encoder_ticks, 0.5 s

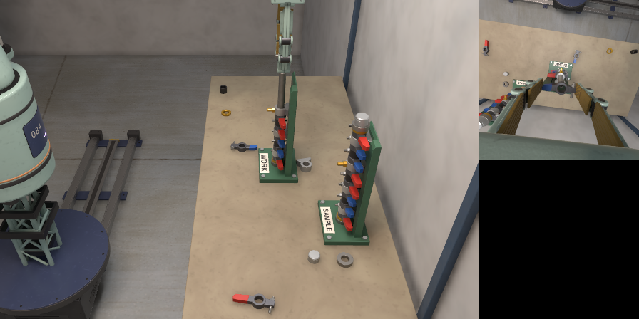R joints 0 38 87 0 54 0, 878 -7 395, 0 0 -100, 0 100 0, 88. Torso joints 159. Base. Camera 777 -1170 977, -1 78 -63, 100 1 -1
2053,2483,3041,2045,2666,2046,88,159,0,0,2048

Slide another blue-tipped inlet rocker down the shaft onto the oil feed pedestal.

2053,2497,3054,2045,2638,2046,80,159,0,0,2048
